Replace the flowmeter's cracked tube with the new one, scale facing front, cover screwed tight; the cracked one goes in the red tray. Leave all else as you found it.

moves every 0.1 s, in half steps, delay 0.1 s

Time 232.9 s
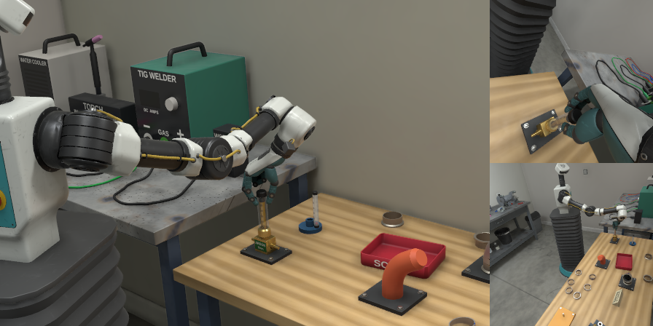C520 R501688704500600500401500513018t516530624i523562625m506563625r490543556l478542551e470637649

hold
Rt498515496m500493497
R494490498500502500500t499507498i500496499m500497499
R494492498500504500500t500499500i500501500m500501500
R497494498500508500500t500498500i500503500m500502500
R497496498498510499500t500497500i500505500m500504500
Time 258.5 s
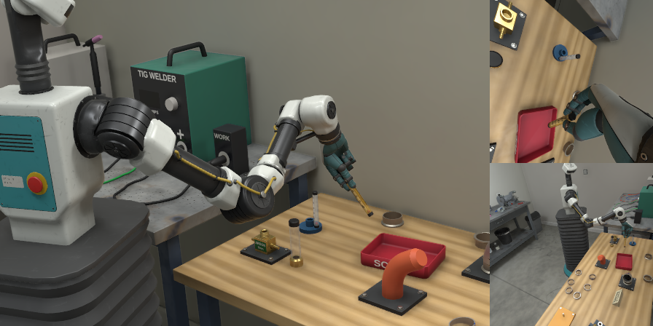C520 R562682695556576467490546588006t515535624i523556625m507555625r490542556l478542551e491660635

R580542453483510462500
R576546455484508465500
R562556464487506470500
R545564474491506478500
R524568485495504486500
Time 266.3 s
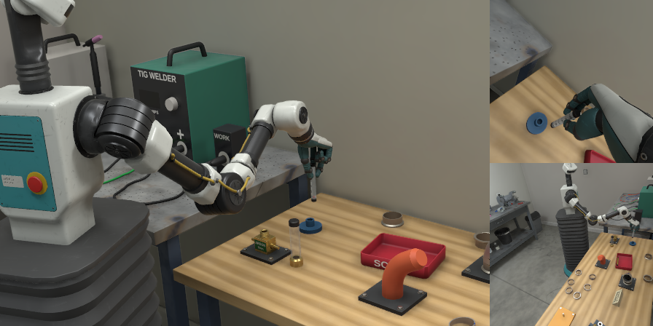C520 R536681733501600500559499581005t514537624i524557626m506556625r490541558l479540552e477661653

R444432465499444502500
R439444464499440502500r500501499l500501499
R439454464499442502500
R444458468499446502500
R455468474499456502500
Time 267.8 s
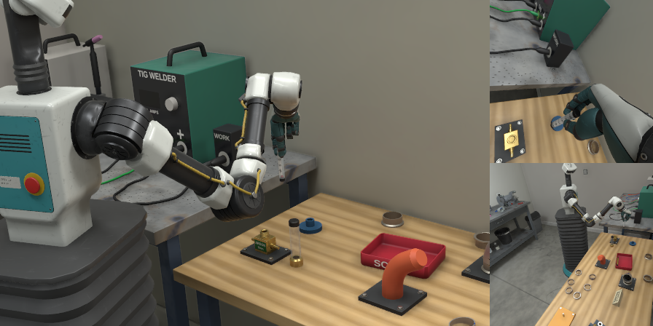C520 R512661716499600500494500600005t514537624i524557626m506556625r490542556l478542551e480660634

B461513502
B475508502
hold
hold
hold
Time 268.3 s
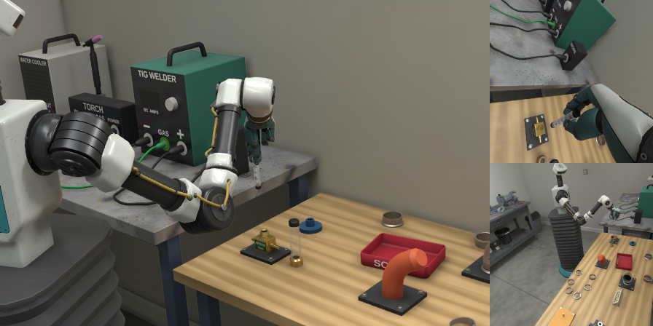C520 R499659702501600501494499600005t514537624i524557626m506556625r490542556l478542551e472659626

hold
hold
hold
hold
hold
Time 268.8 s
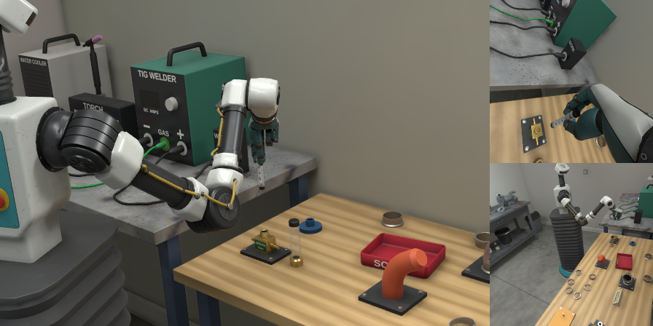C520 R501660704500600500494500600005t514537624i524557626m506556625r490542556l478542551e473659626

Rt502517494i498488495m500493497r500501499
hold
hold
R497518498502500501500
R495544496504502501500
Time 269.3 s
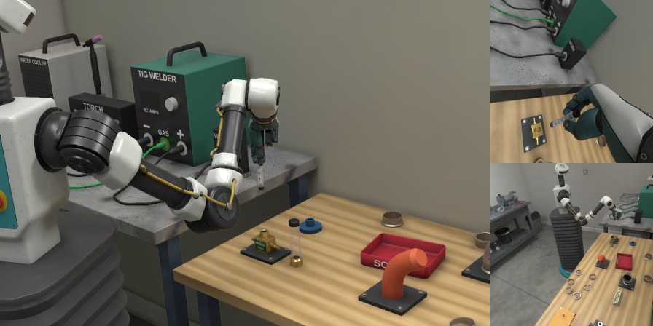C520 R501661705500600500494500600005t514537624i525556625m507556625r490543556l478542551e473659626

R496574495506502502500
R498584496506502502500
R500584497506502502500
R498574499
R496562499
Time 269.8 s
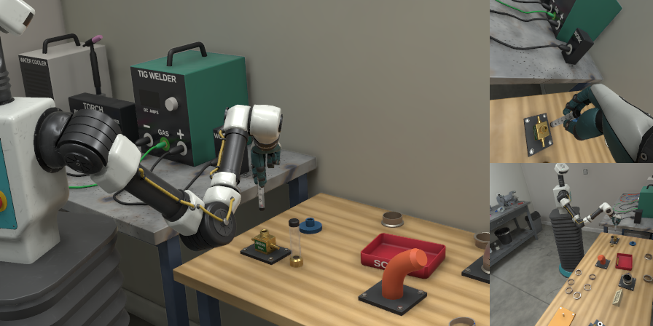C520 R501679705498600504495496600005t514537624i525556625m507556625r490543556l478542551e469667616

R496548499
R496528499
hold
hold
hold
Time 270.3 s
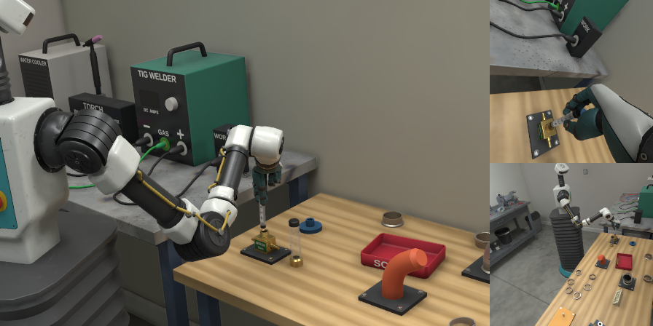C520 R501688705498600505495495600005t514537624i525556625m507556625r490543556l478542551e467669615

R498496499
R497500498500500497500
R497504498t503517494i496489496
R495508496500500497500
R497508498500500497500
R497510498
R498510499
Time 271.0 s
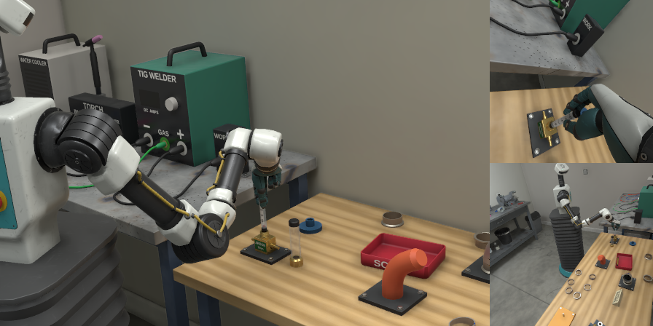C520 R501690704500600504495496600005t514537624i524557626m507556625r490543556l478542551e466670614

R498510499
R498510499
R497512498
R497514498
R497516498
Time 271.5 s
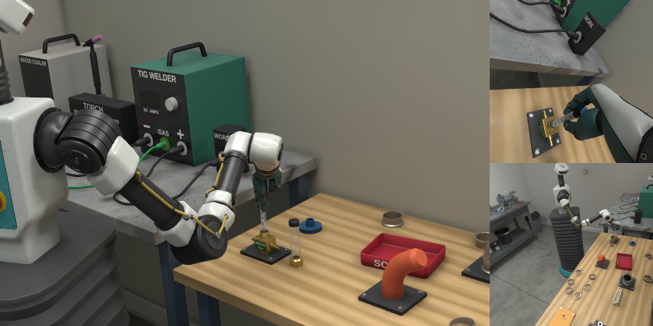C520 R501693704500600505495495600005t514537624i524557626m507556625r490543556l478542551e466671614

R498518496
R498518496
R498518496
R497518498
R496520495
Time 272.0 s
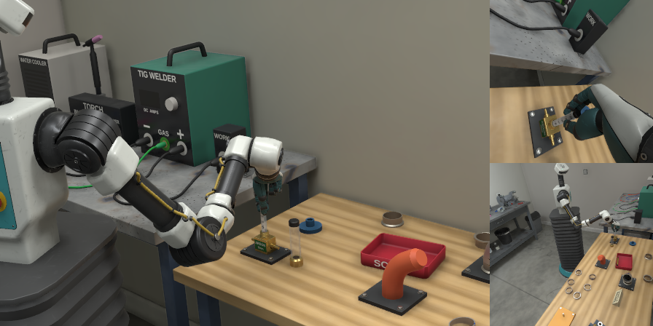C520 R501695704500600505495495600005t514537624i524557626m507556625r490543556l478542551e465671613

hold
R498520496
R499498502499500502500
R499498502497500500500i498490496m499492496
hold
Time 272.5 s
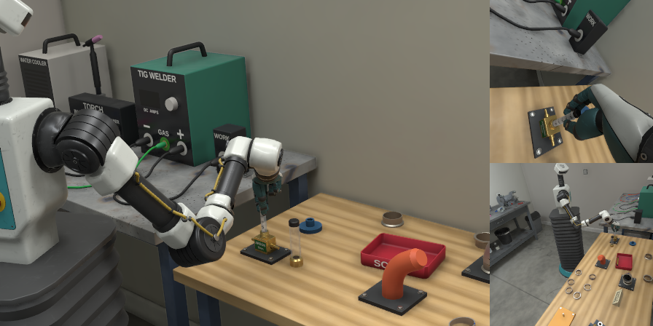C520 R501695704500600506495494600005t514537624i524557626m506556625r490543556l478542551e465671613

hold
hold
R497500498
R497498498t502512496i499493498m500495498
R497494498t500503499i500498499m500499499
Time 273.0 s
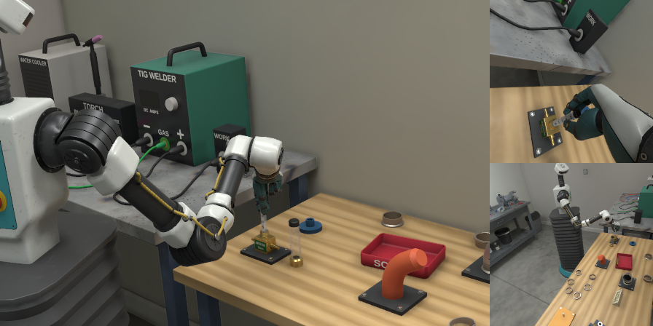C520 R501695704500600505495495600005t514537624i524557626m506556625r490543556l478542551e465671613

R496490499t500498500i500502500m500501500
R497490500t500496500i499503500m500503500
R497482500500500500500t500494500i500507500m500507500r500499501l500500501
R496464499t501485500i499515499m500517499r500498504l500498504
R497440498t501488500i500512500m500513500r500497505l500499503
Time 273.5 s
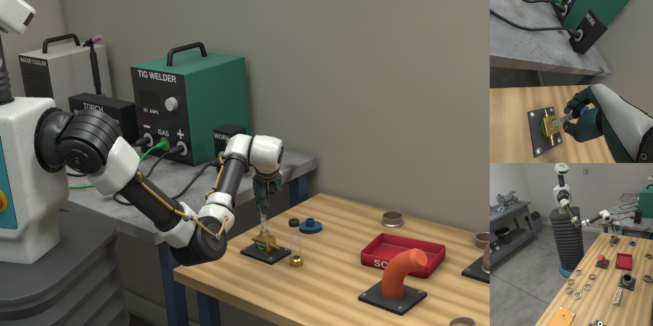C520 R501693704500600505495495600017t514531624i524563626m506562625r490542556l478542551e466671614

R501418496500498500500r500499506l501498505
R513412487498492499500t500498500l501500503
R537438462497478500500r500500502l500500503
R560472442496464499500r500500502l500500502
R572498429494456501500r500500502
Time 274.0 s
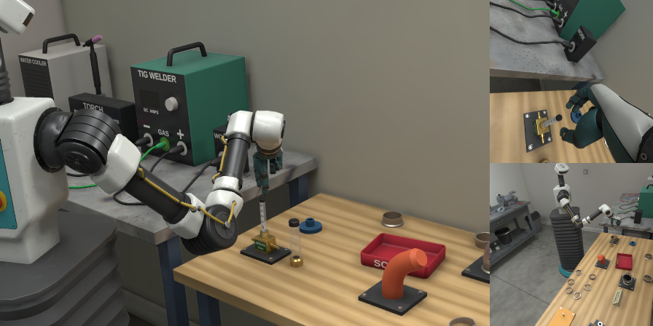C520 R504678701500600504489496599037t515521624i524573626m506573625r490541563l478540557e474665614

R571512431496458499500r500500502l500500501
R557528443497466500500r500500502l500500501
R538544461498476499500
R515550481498486499500
R503544492l501499501
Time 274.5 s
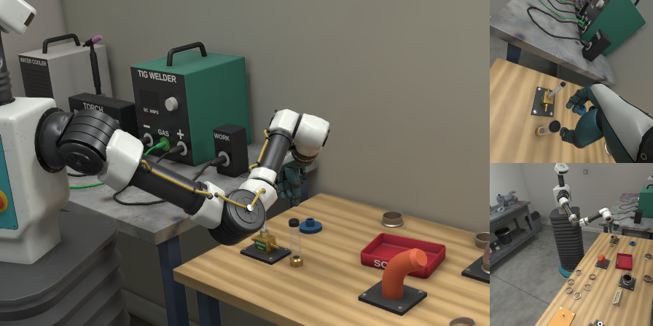C520 R520683687500600501459499591038t515521624i524573626m506573625r490540566l478540559e486655604

R498526499
hold
hold
hold
R494514498t500501500i500498500
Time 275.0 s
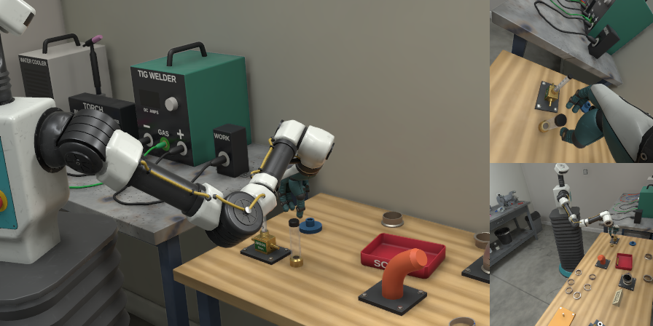C520 R521689686500600500457500590038t515521624i524573626m506573625r490540566l479539560e485656604

R494532498500502500500t501507499i499495499m500497499r500500499l500501499
R494544498t500504500i500497500m500498500
R497544498t501510498i500495499m500495499r500500498l500500498
R498540499t500498500i500501500m500500501r500500501l500500501
R498536499i500502500r500500501
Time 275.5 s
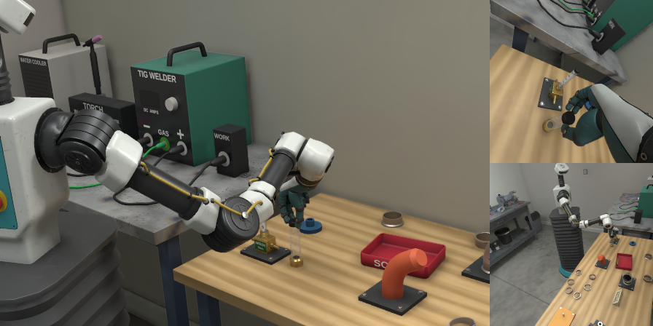C520 R520698686500600500458500591025t516528623i524568625m506569624r490540565l479539558e483659604

R496522499l500500501
R497508498
Rt500499501
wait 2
Rt500505500i500496500m500494500
Rt500506500
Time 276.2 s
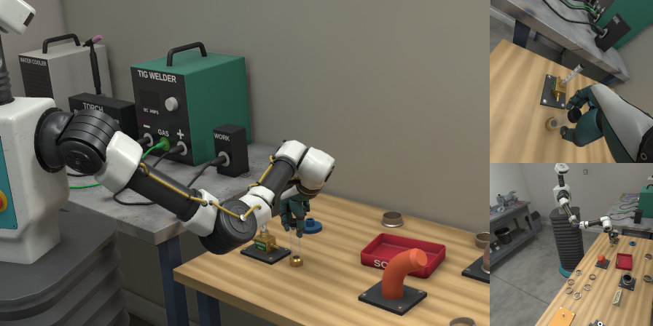C520 R520702686500600500458500591033t515523625i524570625m506571626r490540566l479539560e482660605

Rt500506500i500496500m500494500
Rt500505500i500496500m500494500
Rt500505500i500496500m500499500
Rt500500499i500495500
Rt500504499i500499500m500496499
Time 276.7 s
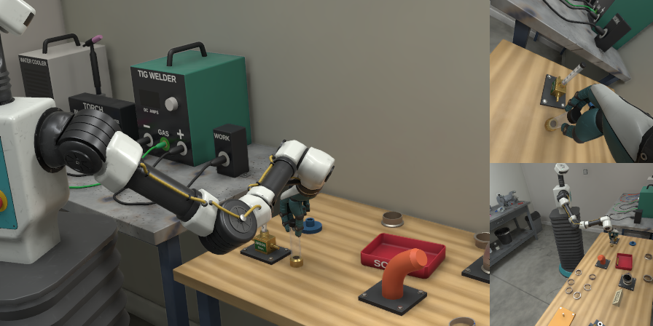C520 R520702686500600500458500591021t515529625i524565626m506565626r490540566l479539560e482660605

Rt500511497i499497499m500492497r500500498l500500498
Rt501512497r500500497l501500497
Rt501513496i499496498r500500497
R497486500t500514496i499495498m500493497r500500497l501501497
R497466500i499494498r500500497
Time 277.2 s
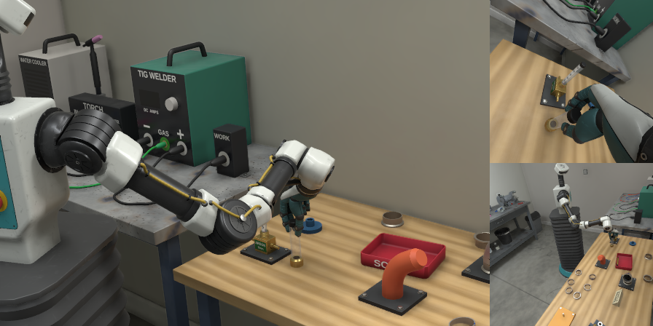C520 R520702686500600500458500591019t516530624i523564625m506563626r490540563l479539557e482660605

R497440500r500500497l500500498
R497418498m500492497r500500497l500500498
R497402498t500515496i499493498l500500498
R498394499t500517495i499492498m500491496r500501497l500501498
R497394500l500501498
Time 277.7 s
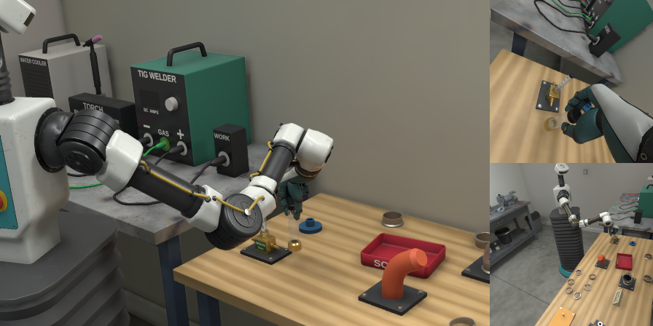C520 R520688686501600500458500591018t516530624i523564625m506563626r491540559l479540553e485656603

R497394500
R491394505r499501499l500501499
R482400514500496500500
R463418532502494501500
R444448550499490502500r500502499
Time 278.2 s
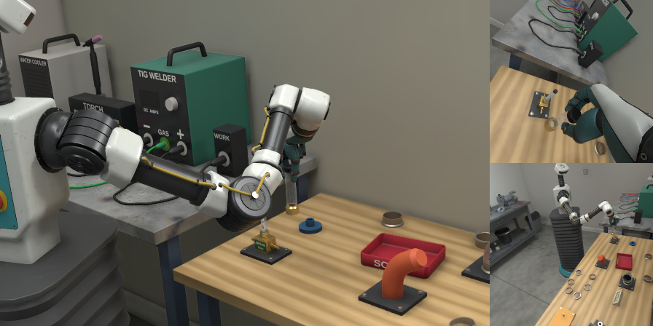C520 R519664687501600500457500590018t516530624i524564625m506563625r490542557l478542551e490648607

R428474563499488502500
R425488568500488500500
R435500558500490500500
R454512540
R474514520500496500500
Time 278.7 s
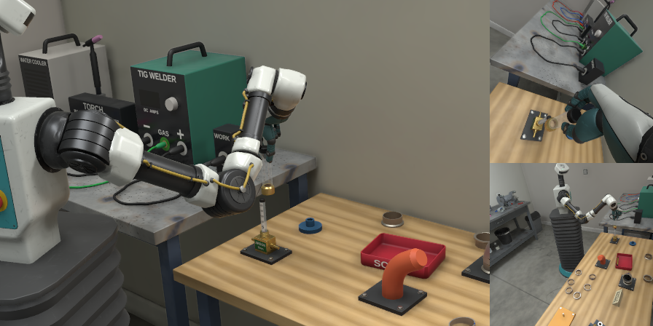C520 R504657701500600500449500586018t516530624i524564625m506563625r490543556l478542551e481650626

hold
R496498499
hold
hold
hold
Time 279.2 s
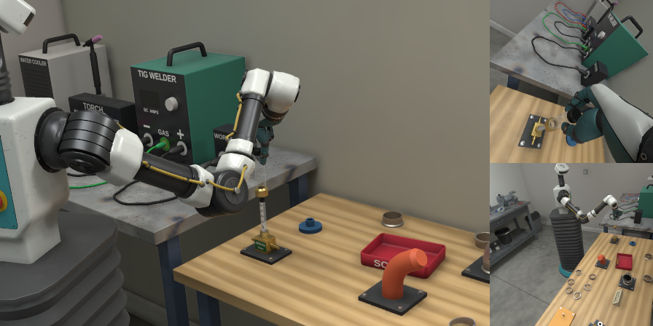C520 R501659704500600500448500585018t516530624i524564625m506563625r490543556l478542551e478651629

hold
R497504500501500498500
R497514500
R497522500
R497526498
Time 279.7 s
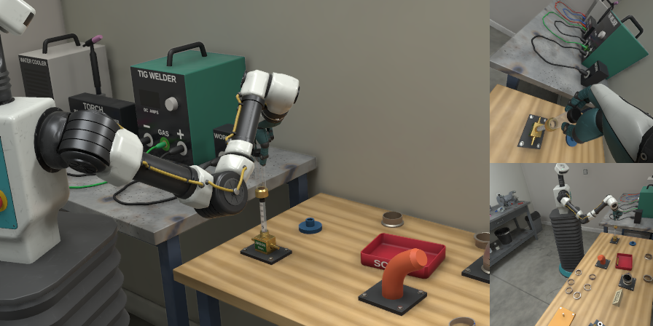C520 R501661704500600500448500585018t516530624i524564625m506563625r490543556l478542551e478652629

R497530498501494498500
R497534498501486498500
R497540500500476500500t499517495
R497544500500468500500
R497544500500464500500
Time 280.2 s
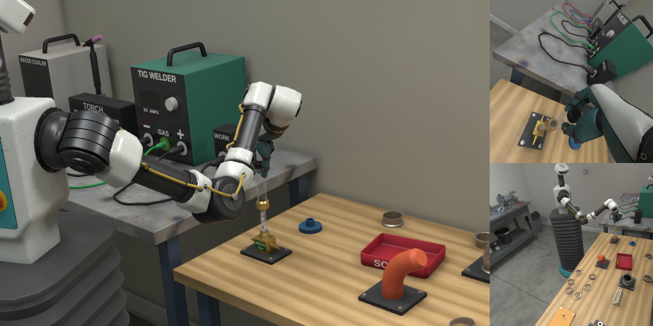C520 R501670704500600501441500581018t516530624i524564625m506563625r490543556l478542551e476654628

R497546500500462500500
R497542500500460500500
R496538499500460500500
R496526499501462498500
R497518498501464498500
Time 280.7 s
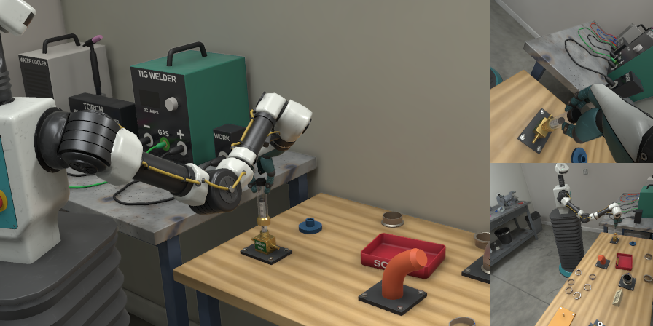C520 R501682705500600500416499555018t515530624i524564625m506563625r490543556l478542551e474650636

R498512499500464500500
R497510500498464499500
R496510499498464499500
R496510499500466497500
R497508498500468500500
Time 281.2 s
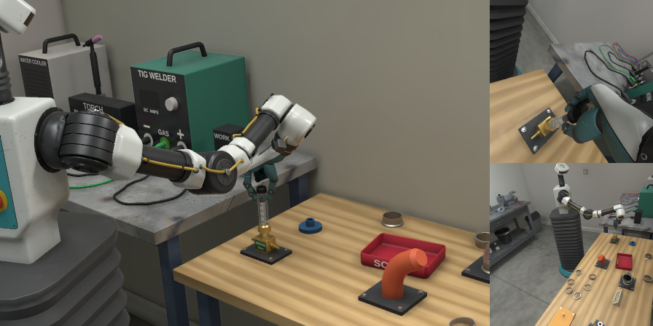C520 R501686705500600500405500530018t515530624i524564625m506563625r490543556l478542551e472643643

R497506498500474500500
R495502496500484500500
hold
hold
hold
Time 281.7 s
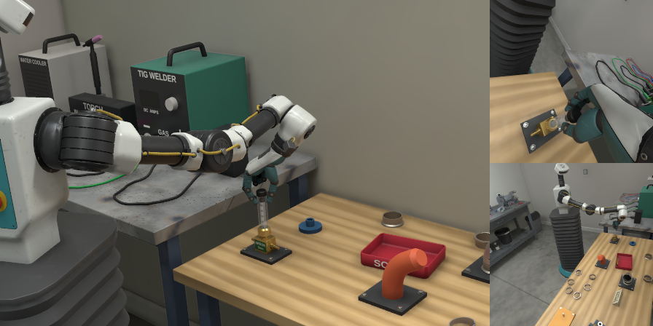C520 R501688705500600500401500512018t516531624i524564625m506563625r490543556l478542551e471634650

R498498499501516498500
R498498499501534498500
R498498499501554498500
R498500499500566500500
R497498498500574500500
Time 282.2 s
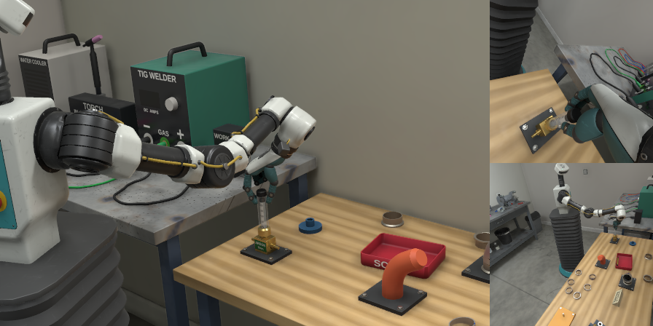C520 R501688705501600500405500530018t516531624i524564625m506563625r490543556l478542551e472643643

R497498498500588500500
R497500498500604500500
R497500498502616501500
R497498498503618500500
R496498499503620500500
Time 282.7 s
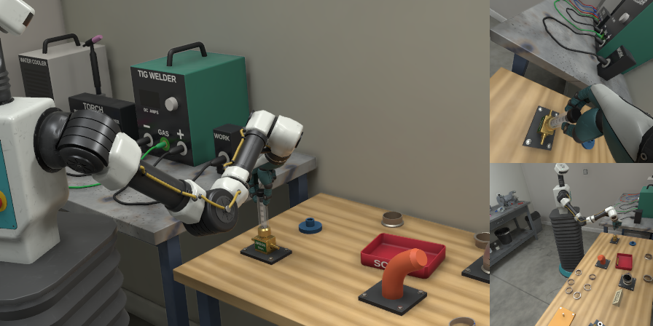C520 R501688704501600499452501588018t516531624i524564625m506563625r490543556l478542551e471662623

R496500499503620500500
R496500499502620501500
R496498499500620500500m499492498
R496498499500620500500
R496498499500620497500
